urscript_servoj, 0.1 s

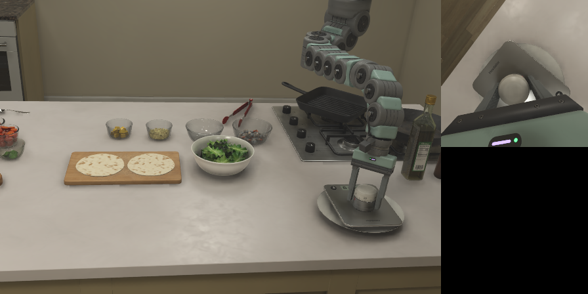R joints -19 30 -33 2 -7 -31 45, 391 613 63, 15 12 -98, 62 -78 0, 69. Torso joints 284. Base. Camera 1275 1623 831, -35 -83 -44, -93 36 6
servoj([-0.3343, 0.5264, -0.5715, 0.0429, -0.1306, -0.5360, 0.7929])
rq_move(95)
set_torso([0.284])
set_base([0.000, 0.000, 0.0000])

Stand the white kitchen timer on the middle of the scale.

servoj([-0.3397, 0.5252, -0.5675, 0.0438, -0.1279, -0.5368, 0.7887])
rq_move(76)
